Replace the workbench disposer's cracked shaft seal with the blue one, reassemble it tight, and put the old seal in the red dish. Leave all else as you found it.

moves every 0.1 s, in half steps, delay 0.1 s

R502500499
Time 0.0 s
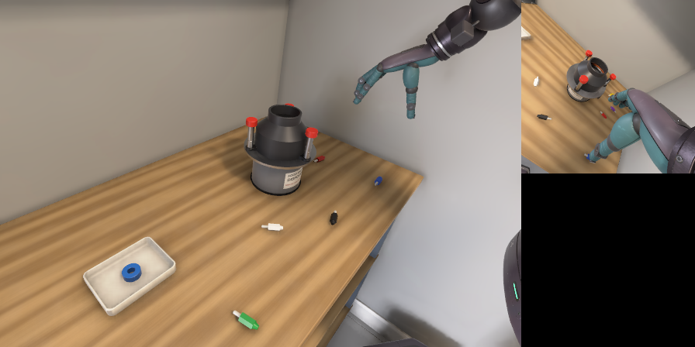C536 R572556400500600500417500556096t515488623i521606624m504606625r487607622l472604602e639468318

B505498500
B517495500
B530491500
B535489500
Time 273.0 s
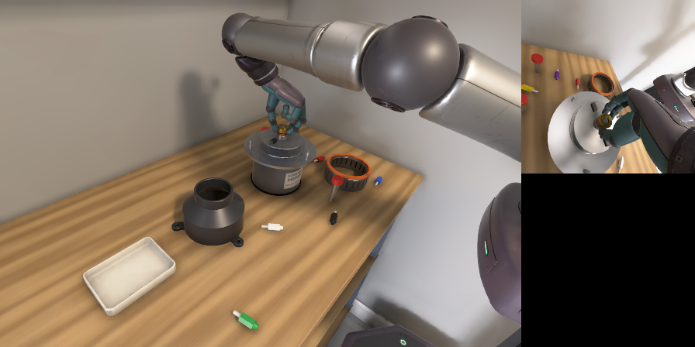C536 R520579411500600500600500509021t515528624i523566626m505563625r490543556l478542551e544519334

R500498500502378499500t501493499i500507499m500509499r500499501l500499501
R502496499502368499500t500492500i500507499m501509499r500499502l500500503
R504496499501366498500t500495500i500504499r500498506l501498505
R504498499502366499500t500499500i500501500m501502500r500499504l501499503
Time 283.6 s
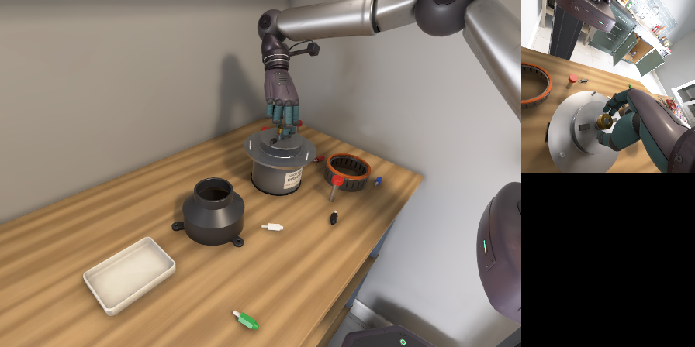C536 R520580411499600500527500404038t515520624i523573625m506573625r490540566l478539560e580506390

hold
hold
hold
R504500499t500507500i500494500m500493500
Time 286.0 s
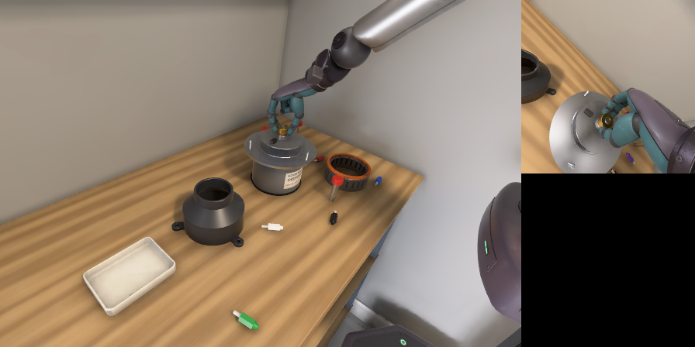C536 R520580411500600499417500556020t514529624i524564625m505564625r490541557l478541551e594469356

R502500499502568499500e409524379
R502498499502568499500t505528489i497486495r500502500e409538379
R502498499501572498500e409554379
R502500499499588498500
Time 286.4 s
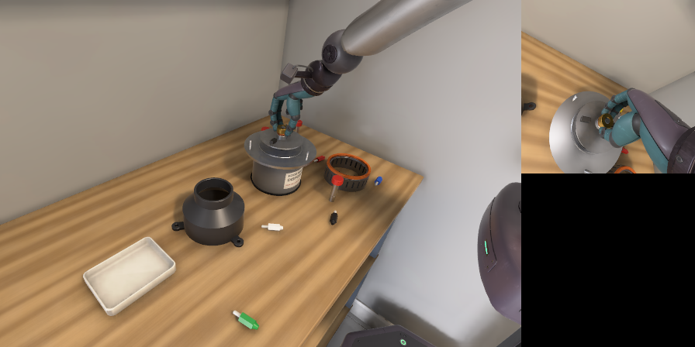C536 R520580411499600499448500585020t515529624i524565625m505564625r490543556l478542551e580472336

R502498499501606498500
R500496500502622499500
R500496500504630499500
R500496500502632499500
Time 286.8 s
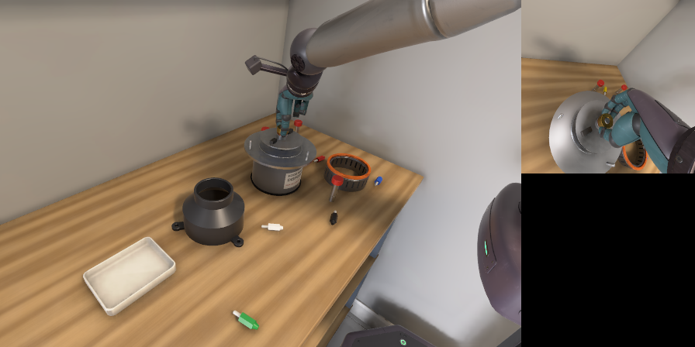C536 R520580411499600499511501599020t515529624i524565625m505563624r490543556l478542551e561490313

R502496499501630498500
R502496499499608498500
R502496499499580498500
R504496499499558498500
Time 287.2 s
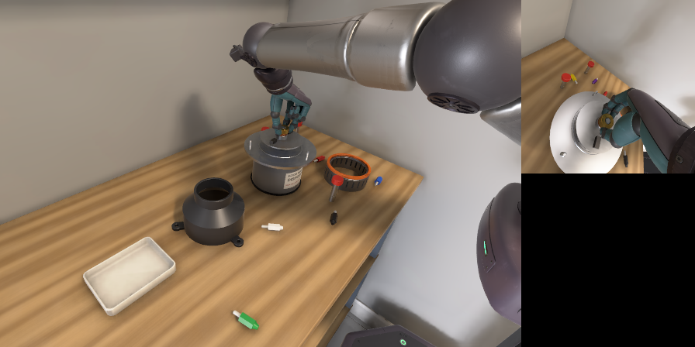C536 R520580411499600500575500567019t512530624i524564625m505564625r490543556l478542551e548511315

R504496499500550500500
R502496501500548500500t509528489i497485495m501488495
R502496501500548500500
R502498501498548501500t512528489m500488495
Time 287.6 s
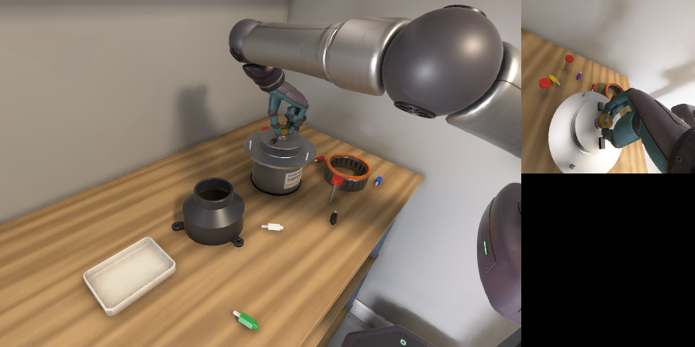C536 R520580411500600501592500540018t509530623i524564625m506563625r490543556l478542551e545516323

R502498501498550501500
R502496501498550501500t515528489
R502496499500548500500
R502496499500534500500
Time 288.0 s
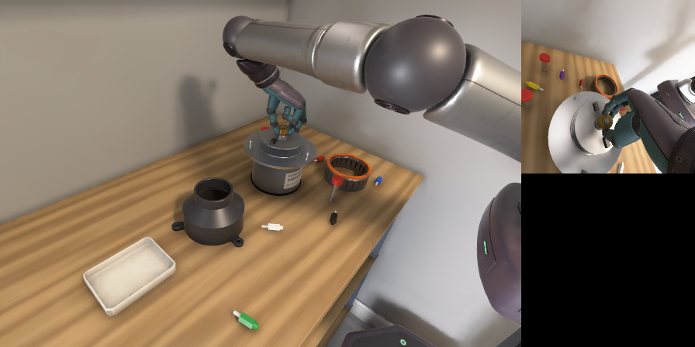C536 R520580411500600500599500515018t508530623i524564625m507564625r490543556l478542551e544519332

Rt517528488
R502498501499506502500
hold
Rt517528489i497483494
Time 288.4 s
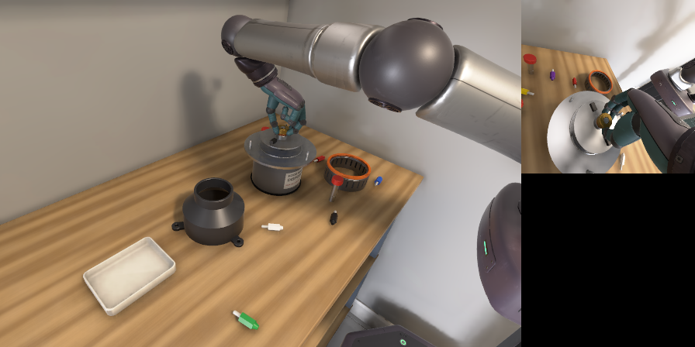C536 R520580410500600500600500500017t509531623i524565625m506562624r490543556l478542551e544520336

Rt515522492i497486495m500492496
Rt506509498i499495499m500497499
R502496506500498500500t500499500i500501500m500501500
R502496506500496500500t500497500i500503500m500503500
R500498506500490500500t501495500i500505500m500505500
R499498504501464502500t504491500i499508500m500508500r500500503l500499501e497496464
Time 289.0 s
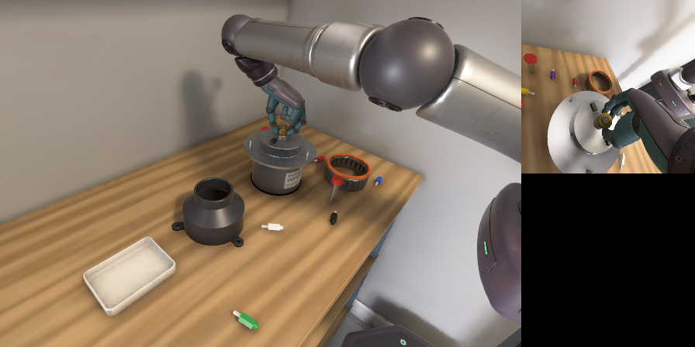C536 R520580410500600500600500501022t508529623i525567625m506564625r490543556l478542551e544520336

R500498500501436502500t506491501i499505500m500508500r500498506l501498505
R501496498500416500500t505495501i499502500r500498504l500498504
R502496499500412500500t503499501m500502501r500498505l501498506
R502498501502434499500r500498503
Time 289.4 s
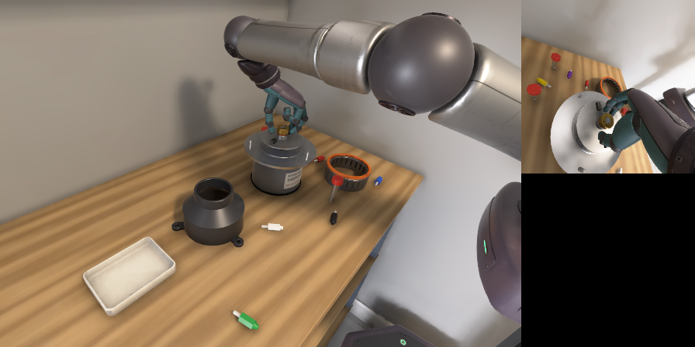C536 R520580411499600500595501532038t514520624i524573625m506573625r490542561l478540554e544517327

Rr500498504l501499504
Rm500499500r500500502
R502498499499498498500r500500502
hold
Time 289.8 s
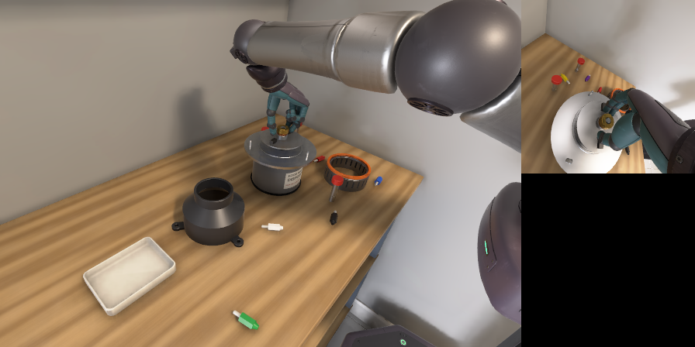C536 R519580411499600500582500558037t515521624i524573625m506573626r490540565l479539559e546514319

hold
R504500501t500505500i500496500m500495500
R504500501501502502500t500512500i500489500m500488500
R504500501501504502500t500512500i500489500m500488500
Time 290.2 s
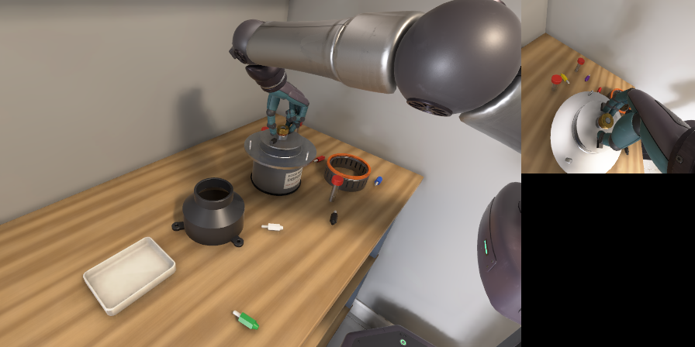C536 R519580411500600500582500558035t515521624i524572625m506572625r490540566l479539559e546514319

R504498501t501502499i500501500m500499499
R504498499500504500500t502512496i499498498m500495496r500500498l500501499
R504500499500506500500t503526489i498491496m500488493r500500497l501500497
R506498500500514500500t504534485i498484494m499483492
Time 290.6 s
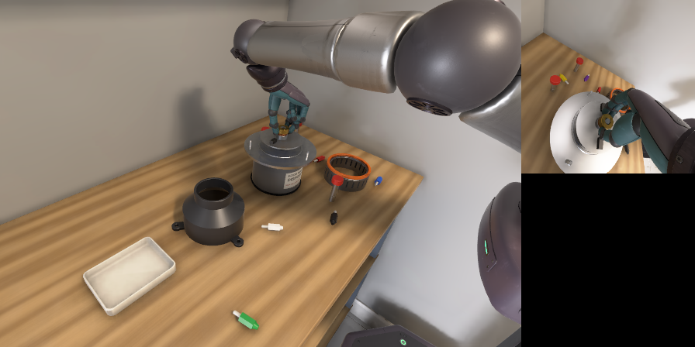C536 R520580411500600500583500556024t515528624i524567625m506567625r490540566l479539559e546514319

R506498500500522500500t503531486r500500497l501501497
R507498502500532500500t504533485i497481494m499482493r500500497l501500497
R506496500500540500500
R506496500500546500500r500500497l500500498
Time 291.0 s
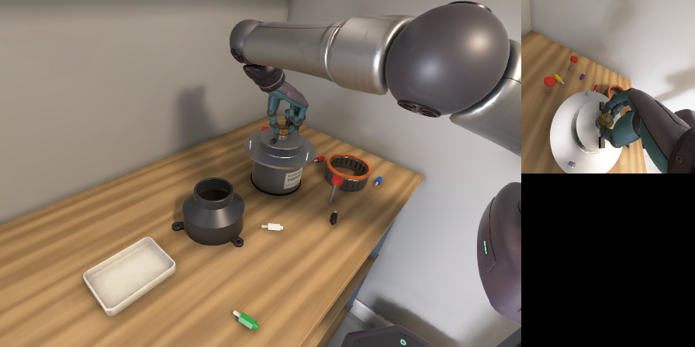C536 R520580411500600501589500546019t514531623i525566624m505565624r490540562l479539555e545515322

R506498500498550501500t507534485l500500498
R506498500498550501500e494526555
R506498500498548501500t510534484r500501498l500501498
R504498499500538500500
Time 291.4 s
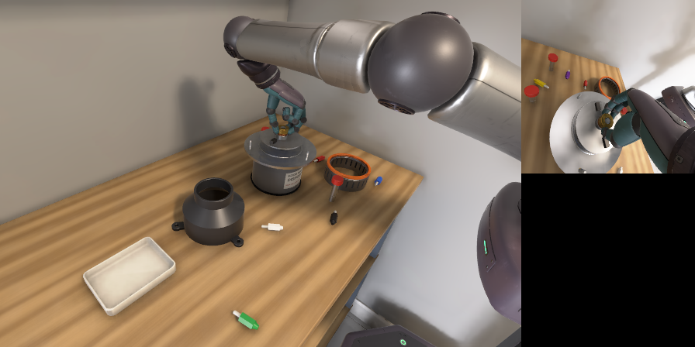C536 R520580411500600500598500519018t509530623i524564625m505564624r490540559l479539553e544519331

R504498499500528500500
Rt515535484r500501499l500501499
hold
R504498501
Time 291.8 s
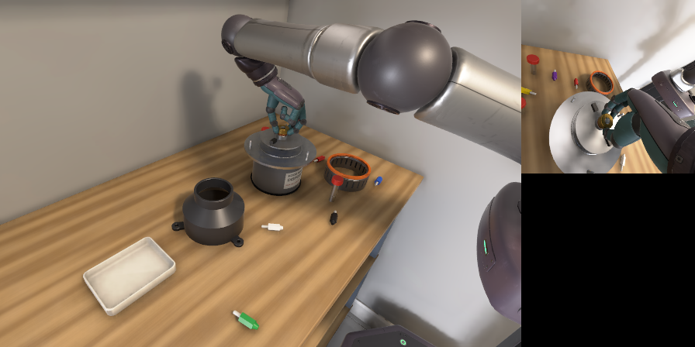C536 R520580411500600501600500501018t508531623i524563625m504564624r490541557l479540552e544521336

Rt515534484i496482493m501487494r499501499l500501500
hold
Rt512527489i497486495m501490496
Rt504510498i499495499m500497499r501500500
Rt500499500i500501500m499501500l500499500
Rt500497500i500503500m499503500
Rt500496500i500505500m500505500
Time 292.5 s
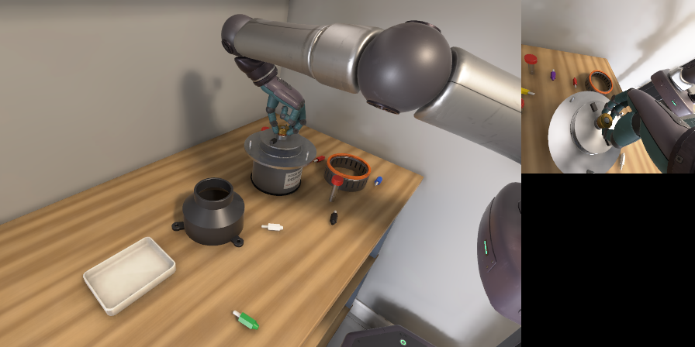C536 R520580411500600500600500501019t509530623i524565625m504563624r490542556l478542551e544521336

Rt504491500i500510500m501510500r499499504l500500501
Rt507490501i500506501m502509501l501498505
Rt507493501i499503500m502505501r499499507l500499504
R502494499t504499501l501499503
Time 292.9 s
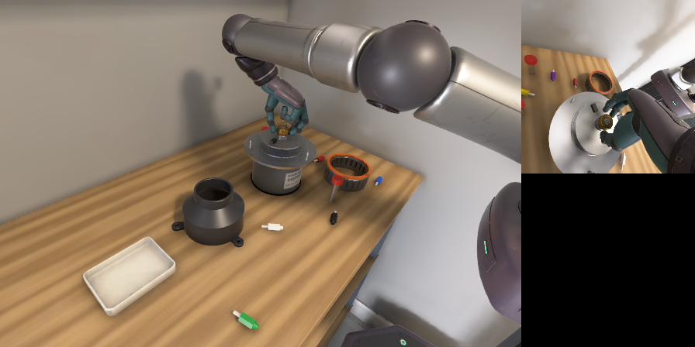C536 R520580411500600500600500500037t511521624i524574625m505572625r490541559l478540553e544521337

R502476499r500499504l500500502
R504454501t500502500r500500502
R511428501500498500500r500500502l500500502
R522422505499492498500
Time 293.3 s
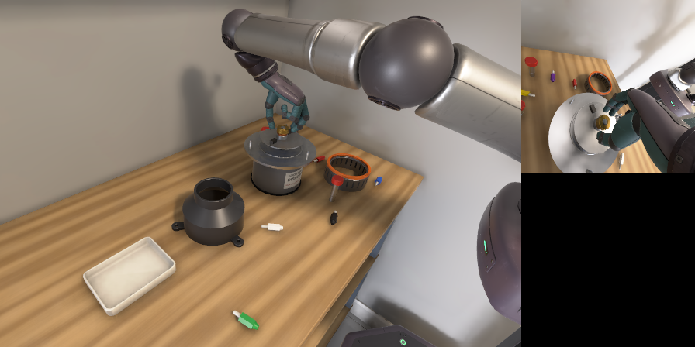C536 R520576411500600500600500500038t515520624i523573625m506573625r490540564l478539556e544519337

R547456515501476496500l501500502
R577506526500460492500
R597542531501448489500
R606552533503444487500l500500501e500500428
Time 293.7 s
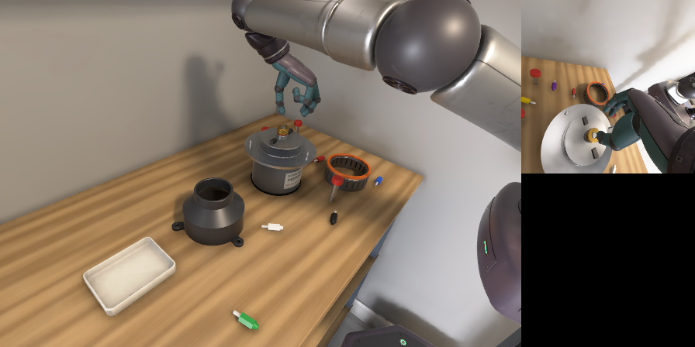C536 R527568413502600500599498513038t515520624i523573625m506573625r490540566l479539558e546513332

R606554533505444486500
R606556533507444488500
R606556533507444488500
R607558530510444489500
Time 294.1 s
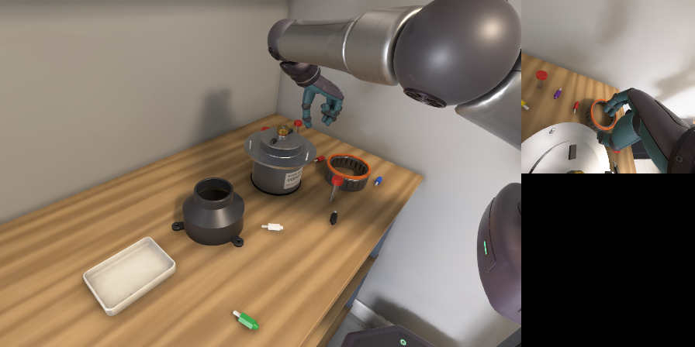C536 R545578420509600504589490545038t515520624i523573625m506573625r490540566l478539559e547512320

R607558530510444489500
R605558531510444491500
R603556529510446491500
R598556528511450493500
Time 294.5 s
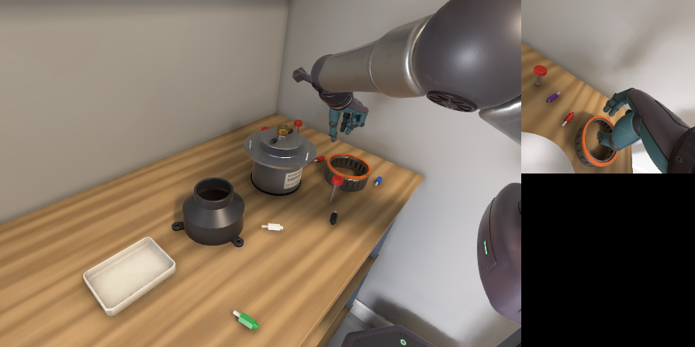C536 R564589426512599513567483572038t515520624i523573625m506573625r490540566l478539559e548510315

R575558520509462496500
R549556512505476497500
R522540505504488499500
hold
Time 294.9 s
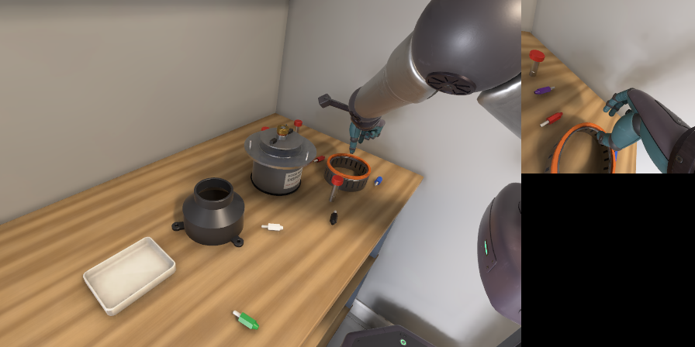C536 R577599430511597520547477585038t515520624i523573625m506573625r490540566l478539559e548509320

hold
hold
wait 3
R503500503
hold
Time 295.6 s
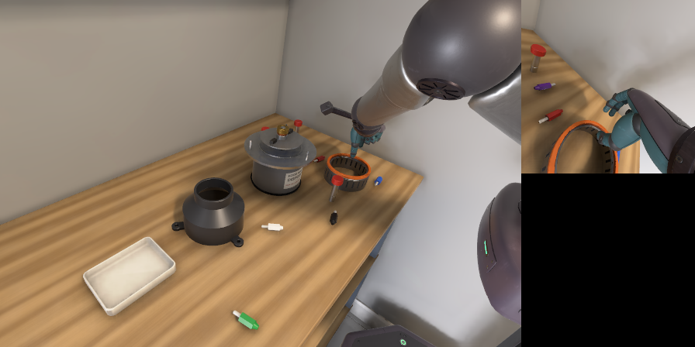C536 R578601430511597521545476586038t515520624i523573625m506573625r490540566l478539559e547510321

hold
hold
R504516501t500505500i500496500m500495500
R504534501
R504546501
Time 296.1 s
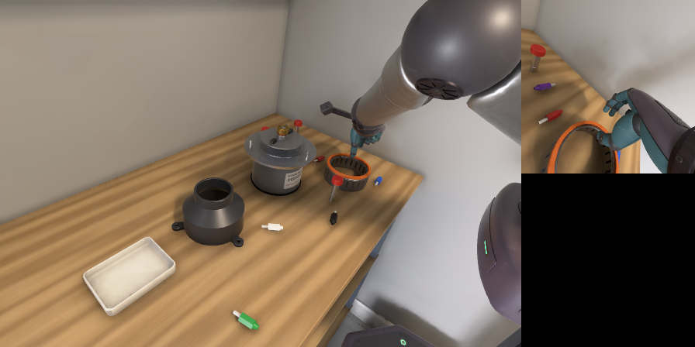C536 R578602430511597521545476586036t515521624i523573625m506572625r490540566l478539559e547511322

R504544501t500503499i500499500m500498499
R504528499t501515496i499493498m500493497r500500498l501500499
R504514499t500506499i500498500m500497499r501500500l501500500
Rt502517495i499492498m500491497r500500498l500500498
